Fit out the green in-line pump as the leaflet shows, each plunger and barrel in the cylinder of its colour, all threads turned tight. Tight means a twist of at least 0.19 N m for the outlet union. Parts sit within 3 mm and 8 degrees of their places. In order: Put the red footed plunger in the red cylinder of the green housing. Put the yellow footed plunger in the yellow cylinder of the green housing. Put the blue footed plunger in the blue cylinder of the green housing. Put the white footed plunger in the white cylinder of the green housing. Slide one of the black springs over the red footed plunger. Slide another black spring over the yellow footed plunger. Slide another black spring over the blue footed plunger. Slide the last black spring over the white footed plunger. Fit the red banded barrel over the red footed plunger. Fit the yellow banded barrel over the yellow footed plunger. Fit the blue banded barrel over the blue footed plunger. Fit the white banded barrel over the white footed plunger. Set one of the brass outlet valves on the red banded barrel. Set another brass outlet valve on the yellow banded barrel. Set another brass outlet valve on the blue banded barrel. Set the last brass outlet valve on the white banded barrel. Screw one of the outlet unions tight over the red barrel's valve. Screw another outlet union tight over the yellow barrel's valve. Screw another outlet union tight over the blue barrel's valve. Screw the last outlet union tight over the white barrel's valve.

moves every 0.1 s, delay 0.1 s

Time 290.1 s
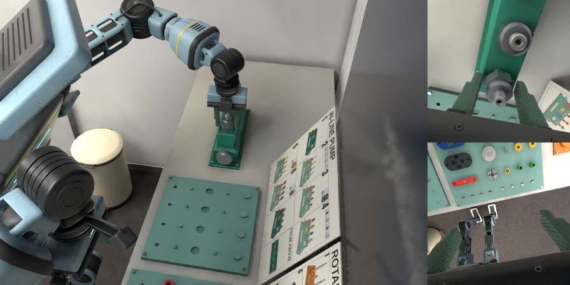C544 R448654338500600499483499401110e397633291 L506718495500600502600500493046e443648538

L500500500500491500500
hold
L500500500500500500500
L500500500500500500460
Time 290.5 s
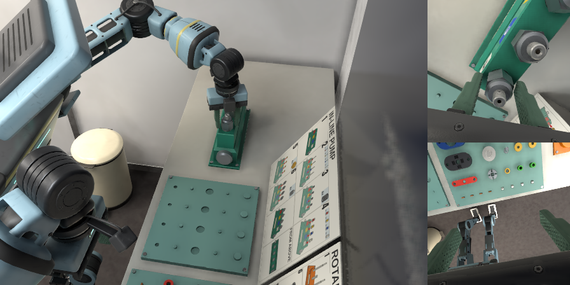C544 R448654338500600499483499401110e397633291 L506718495500600502599499517046e443647538

L500500500500500500460
L500500500500500500460
L499500500500500500490
L499500500500503500490
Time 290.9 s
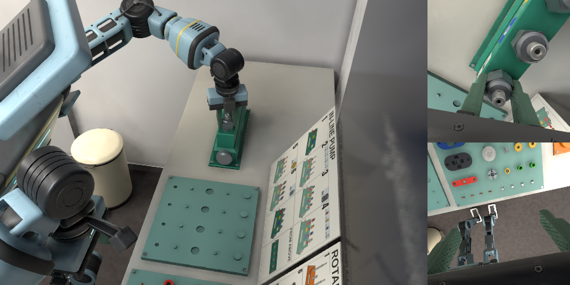C544 R448654338500600499483499401110e397633291 L506718495500600502599500517033e443647538

L499500500500518500490
L499500500500535500500e500502501
L499500500500547501500
L499500500501554501500e501503500
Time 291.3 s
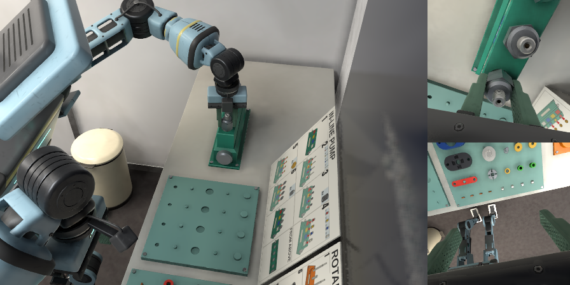C544 R448654338500600499483499401110e397633291 L506718495500600502600500491033e443648538

L499500500501557501500
L499501500501557501500e499501501
L499501500501557501500
L499501500501556501500
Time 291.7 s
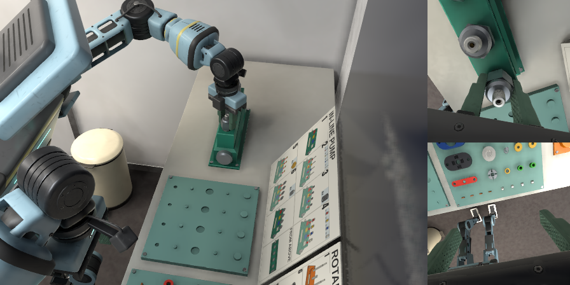C544 R448654338500600499483499401110e397633291 L506718495501600501562501422033e443649539

L499501500502556501500e501501499
L499501501502557501500
L499500501502557501500
L499500501502556501500e501501499
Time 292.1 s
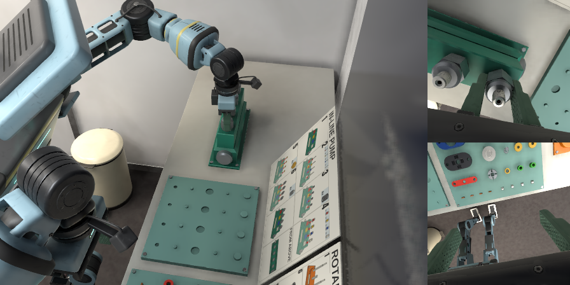C544 R448654338500600499483499401110e397633291 L506718495501600500494501400033e443650539

L499500501503556501500
L499500501503556500500
L499500501502556500500e501500499
L499500501502556500500
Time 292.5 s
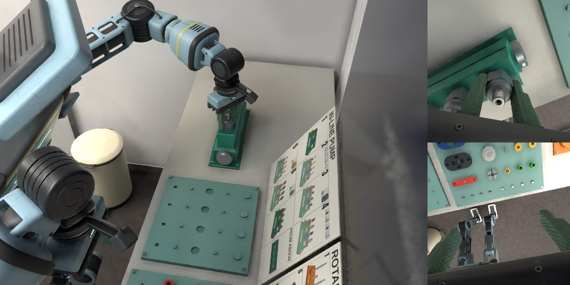C544 R448654338500600499483499401110e397633291 L506718495500600500416500446033e443652540

L499500501502556500500
L499500501502556500500e500501500
L499500501502556500500
L499500501502556499500
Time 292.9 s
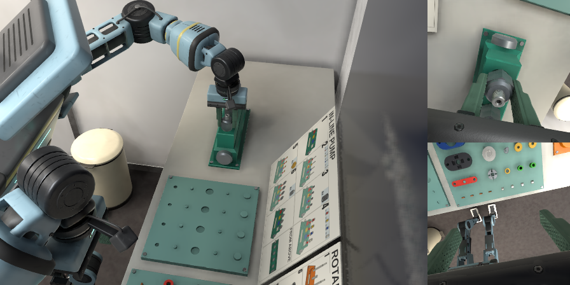C544 R448654338500600499483499401110e397633291 L506718495499600500403499526033e443652540

L500500501502556499500e500502500
L500500501502556500500
L500500501502557500500e500501500
L500500501502556500500
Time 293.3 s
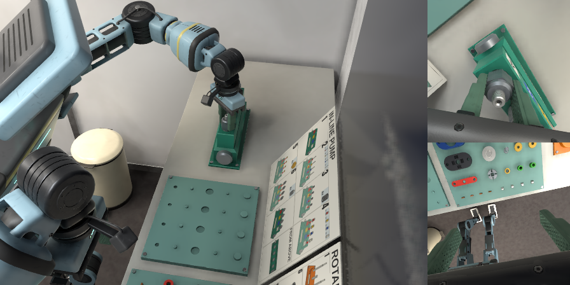C544 R448654338500600499483499401110e397633291 L506718495499600501454499589033e443654540

L500500501502551500500e500500501
L500500501502543500500
L500500501502526500500
hold
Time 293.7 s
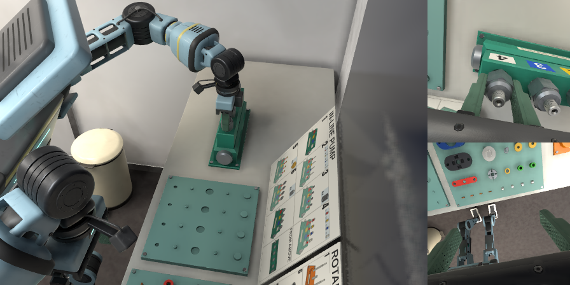C544 R448654338500600499483499401110e397633291 L506718495499600501527500596033e443654540

hold
hold
L500500501501500499513
hold
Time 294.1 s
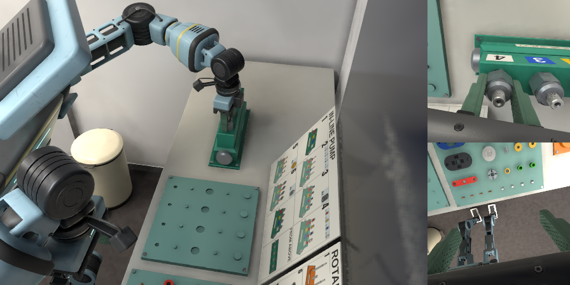C544 R448654338500600499483499401110e397633291 L506718495500600501535500594033e443655540

hold
L500500499501500500500
L500500499501490500500
L500500500500473500500e501496499
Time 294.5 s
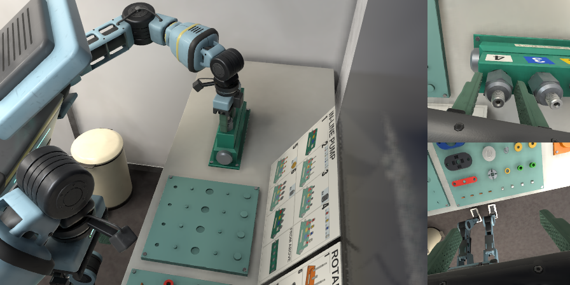C544 R448654338500600499483499401110e397633291 L506718495500600502533499594046e443655540

L500500500500458500500
L500500500500450499500
L500501500500446499500e500498500
L500500500499444499500
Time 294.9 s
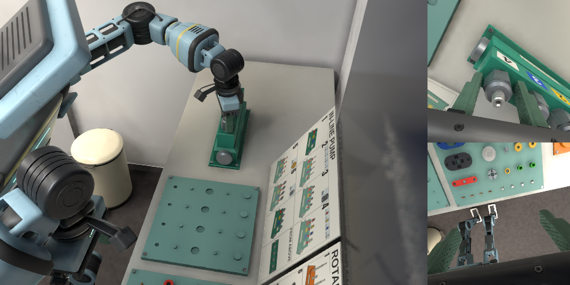C544 R448654338500600499483499401110e396633291 L506718495500600502471498596046e443654540

Re500499501 L500499500499444499500e500496499
L499501500499444500500
L500499500500444499500
L500500500500444499500e500496498
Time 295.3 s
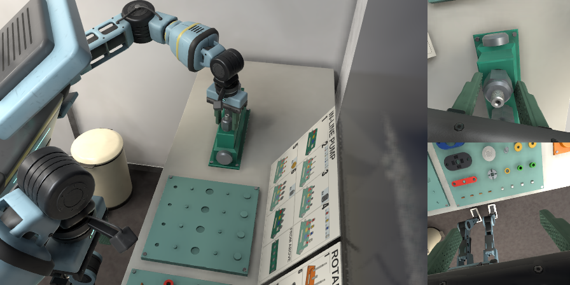C544 R448654338500600499483499401110e396633291 L505718495500600502409499542046e443653540

L500501500499444499500
L500499500499444500500
L500498500499444500500e500496499
L500501500500444500500
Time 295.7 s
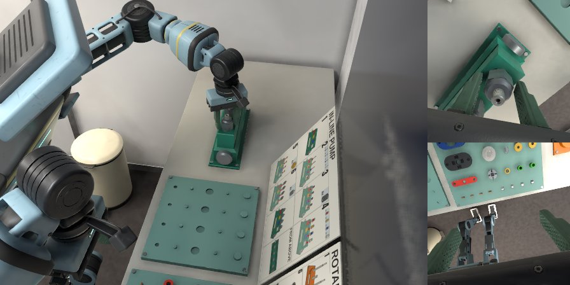C544 R448654338500600499483499401110e396633291 L506718495500600502408501461046e443652540

L501500500500444499500
L500501500500444499500e500497499
L500500500499444499500
L500500499499444499500
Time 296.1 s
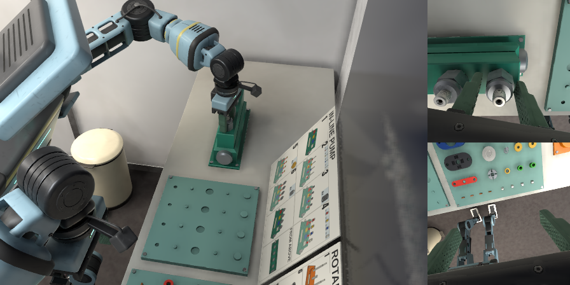C544 R448654338500600499483499401110e396633291 L506718495500600502467502406046e443651539

L500500500499444500500e499497500
L500500500500444500500
L500500500500444499500
L500500500500444499500e500497499
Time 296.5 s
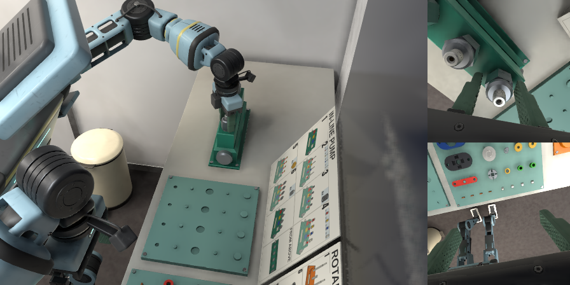C544 R448654338500600499483499401110e396633291 L506718495500600502538502408046e443649539

L500499500499444499500
L500499500499444499500e499494499
L500501501499447500500
L500500500499452499500
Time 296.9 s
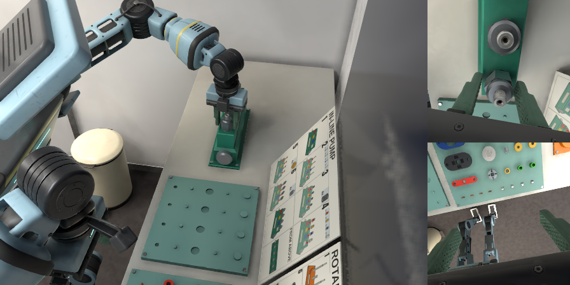C544 R448654338500600499483499401110e396633291 L506718495500600502597500476046e443648538

L500500499500465499500
L500500500500483500500
hold
hold
